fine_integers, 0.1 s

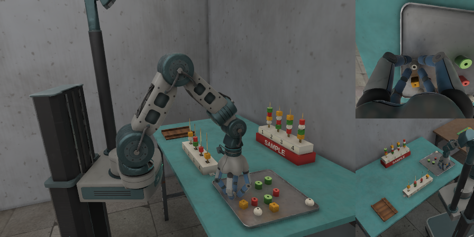R 461 -26 30, 0 0 -100, 94 -33 0, 28, tips 0 -24 157, 24 0 157, 0 24 157, -24 0 157. Base. Camera 354 -828 574, -10 95 -29, 99 9 -6
46061,-2619,3000,-25589,-18217,-27,2848,0,-2357,15718,2418,0,15716,0,2391,15737,-2428,0,15712,0,0,0

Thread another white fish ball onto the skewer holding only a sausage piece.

46062,-2618,3005,-25589,-18217,-28,2445,0,-1957,15718,2018,0,15716,0,1891,15737,-2028,0,15712,1,1,-1
